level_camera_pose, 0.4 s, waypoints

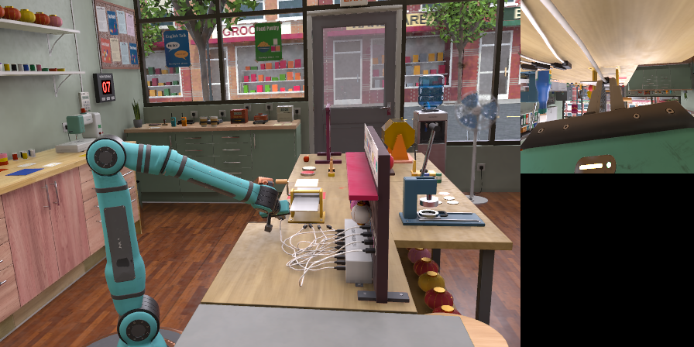R 60 555 1701, 28 56 78, -96 18 22, 10. Camera 611, -1 22 98, 100 4 0
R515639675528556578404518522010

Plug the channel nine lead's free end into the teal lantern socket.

R522624659570545555429552548000
